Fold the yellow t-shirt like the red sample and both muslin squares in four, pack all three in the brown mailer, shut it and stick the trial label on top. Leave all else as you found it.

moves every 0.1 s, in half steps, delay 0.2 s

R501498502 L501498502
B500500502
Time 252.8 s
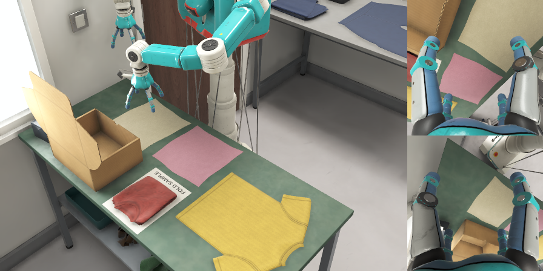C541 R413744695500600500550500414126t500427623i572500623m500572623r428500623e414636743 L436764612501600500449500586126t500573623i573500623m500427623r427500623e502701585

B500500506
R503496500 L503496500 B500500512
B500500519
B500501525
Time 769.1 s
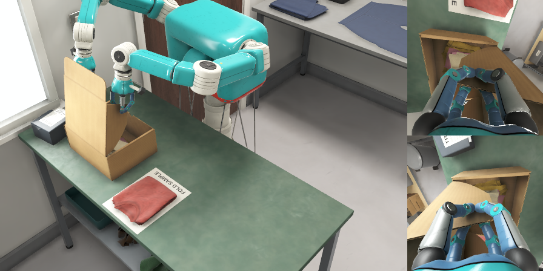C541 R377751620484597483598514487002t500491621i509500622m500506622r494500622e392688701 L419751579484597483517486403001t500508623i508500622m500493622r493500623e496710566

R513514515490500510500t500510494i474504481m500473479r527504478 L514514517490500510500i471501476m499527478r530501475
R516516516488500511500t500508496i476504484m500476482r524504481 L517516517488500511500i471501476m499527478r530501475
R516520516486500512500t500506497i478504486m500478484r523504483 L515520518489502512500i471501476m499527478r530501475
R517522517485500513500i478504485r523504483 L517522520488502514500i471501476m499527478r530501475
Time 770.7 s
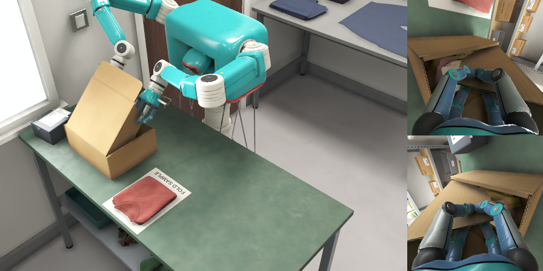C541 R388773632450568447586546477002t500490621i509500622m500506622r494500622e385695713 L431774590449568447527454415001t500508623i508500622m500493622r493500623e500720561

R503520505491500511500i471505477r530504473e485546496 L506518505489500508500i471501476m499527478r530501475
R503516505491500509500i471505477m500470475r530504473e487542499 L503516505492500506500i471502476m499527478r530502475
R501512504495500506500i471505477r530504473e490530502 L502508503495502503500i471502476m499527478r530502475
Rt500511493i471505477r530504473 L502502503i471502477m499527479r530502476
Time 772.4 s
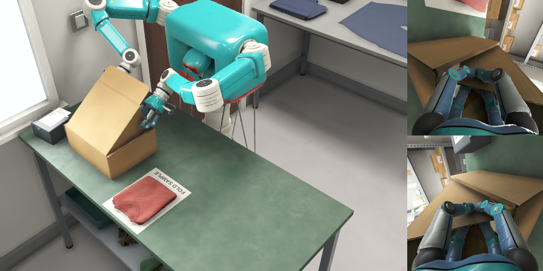C541 R389779634444557441581552474006t500489622i510500623m500508623r493500623e379711713 L432780591443558442529448420001t500507622i508500622m500493622r493500623e497726563

Rt500481501i519500500m500522499r479500500 Li471502476m499527478r530502476
Rt500483501i520500500m500518500r482500501 Li471502476m499527478r530502476
Rt500491500i518500499m500511500 Li471502476m499527478r530502476
Rt500500501i512500499r495500500 Li471502476m499527478r530502476
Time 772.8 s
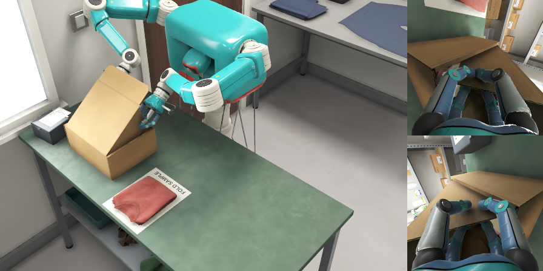C541 R388779634443557441581552474024t500480623i518500623m500517623r484500622e379711713 L432779591443558442529448420001t500508623i508500622m500493622r493500623e497726563

Rt500503500m500501501r499500500 Li471502476m499527478r530502476
R502496503t500502500i501500500e494512509 Li471502476m499527478r530502476
Ri499500501e494518509 Li471502476m499527478r530502476
R502496506t500502500i502500501m500497500r502500500 Li471502476m499527478r530502476
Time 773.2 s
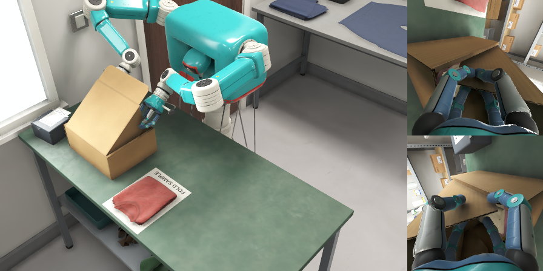C541 R388779634443557441581553474043t500472623i534500622m500528623r472500623e379711713 L432779591443558442529448420001t500507622i508500622m500493622r493500623e497726563

R502494506t500508498i492500499m500488496r511500497e495512511 Li471502476m499527478r530502476
R502492506t500513495i482500495m500481492r519500492e495516513 Li471502476m499527478r530502476
R503492508t500498501i493500501m500503501r498500501e495514513 Li471502476m499527478r530502475
R507492510t500494502i499500502m500509503e495510513 Li471502476m499527478r530502475
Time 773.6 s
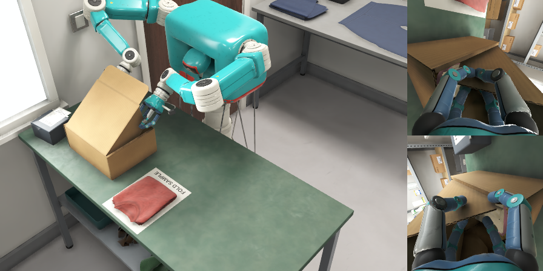C541 R389779634443557441581553474037t500474623i534500622m500525623r475500623e378714715 L432779591443558442529448420001t500507622i508500622m500493622r493500623e497725563

R511488512t500490502e496512512 Li471502476m499527478r530502476
R514484517t500496500i503500501e494520519 Li471502476m498527478r530502476
R518480522i501500501r497500500e493520522 Li471502476m498527478r530502475
R517478525t500501500e497510520 Li471502476m498527478r530502476
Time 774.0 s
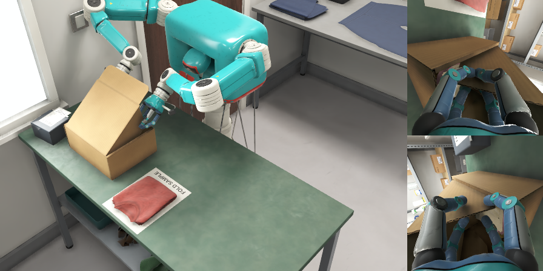C541 R390777636444557441581552474040t500473623i527500623m500526623r475500623e377716718 L432779591443558442529448420001t500507622i508500622m500493622r493500623e497726563

R514480527499498498500i499500500e497504527 Li471502476m498527478r530502476
R505480528498494497500e497504541 Li471502476m498527478r530502476
R498484528497492495500i499500499e495530552 L496498505498498501500t499481487i471502476m498527478r530502475
R497498510499500498500 L495496511499500498500i471502476m498527478r530502475
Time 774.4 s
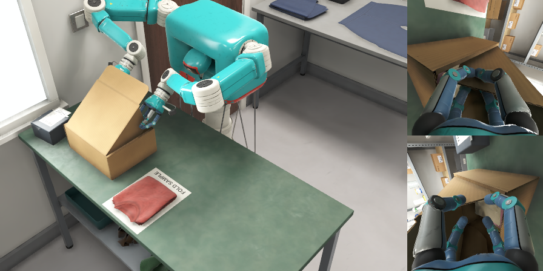C541 R395773640445558440582552475042t500472623i529500624m500528623r472500623e376719723 L433779590443558442529448420001t500507622i508500622m500493622r493500623e496725563

R497498510499500498500 Li471502476m498527478r530502475
Li471502476m498527478r530502475
Li471502476m498527478r530502475
Li471502476m498527478r530502475
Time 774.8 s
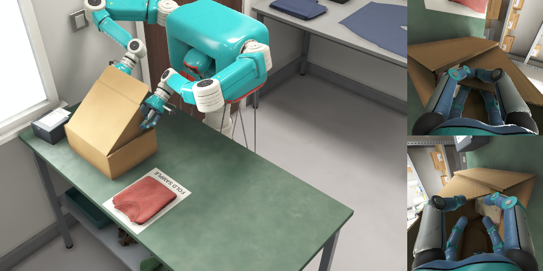C541 R396772640445558439582552475042t500472623i527500623m500528623r472500623e376719723 L433779591443558442529448420001t500507622i508500622m500493622r493500623e496725563

R500500503 Li471502476m498527478r530502476
R506500501 Li471502476m498527478r530502475
R510500498 Li471502476m498527478r530502475
R510500493 Li471502476m498527478r530502475
Li471502476m498527478r530502475
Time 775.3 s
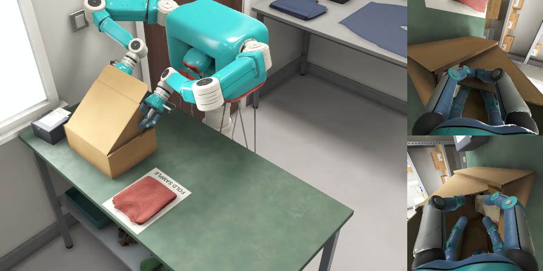C541 R397772641445557439582552475042t500472623i527500623m500528623r472500623e376719721 L433779592443558441529447420001t500507622i508500622m500493622r493500623e496725563

Lt499481487i471502476m498527478r530502475
Lt499481487i471502476m498527478r530502475
Lt499481487i471502476m498527478r530502475
Lt499481487i471502476m498527478r530502475
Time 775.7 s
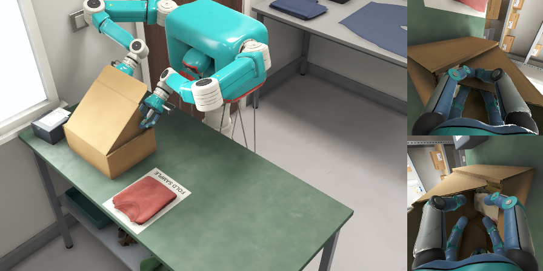C541 R398773640445558439582551475042t500472623i527500623m500528623r472500623e376720719 L432779591443558441529447420001t500507622i508500622m500493622r493500623e496725563

Re504472492 Lt499481487i471502476m498527478r530502475
Re510450483 Lt499481487i471502476m498527478r530502475
Re513444481 Lt499481487i471502476m498527478r530502475
Re517448478 Lt499481487i471502476m498527478r530502475
Re520448476 Lt499481487i471502476m498527478r530502475
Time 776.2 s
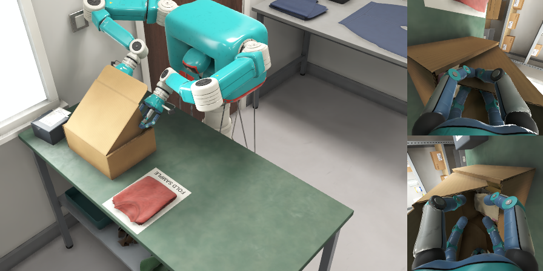C541 R398773640445557439582551475042t500472623i527500623m500528623r472500623e377714718 L432779591444558442529447420001t500507622i508500622m500493622r493500623e496725563

Re518454480 Lt499481487i471502476m498527478r530502475
Lt499481487i471502476m498527478r530502475
Lt499481487i471502476m498527478r530502475
Lt499481487i471502476m498527478r530502475
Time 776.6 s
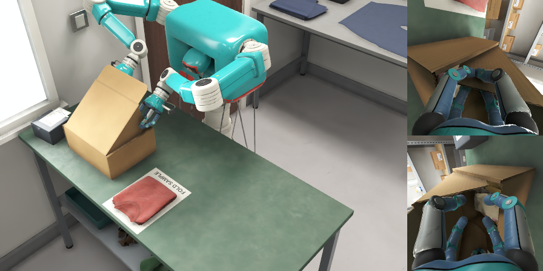C541 R398773640445557439582552475042t500472623i527500623m500528623r472500623e381703713 L432779591443558442529447420001t500507622i508500622m500493622r493500623e496725563

Lt499481487i471502476m498527478r530502475
Lt499481487i471502476m498527478r530502475
R501496502501500502500 Lt499481487i471502476m498527478r530502475
R497496510511498509500 Lt499481487i471502476m498527478r530502475
R494494516520494515500e501500502 Lt499481487i471502476m498527478r530502475
R493494517523494518500e495510506 Lt499481487i471502476m498527478r530502475
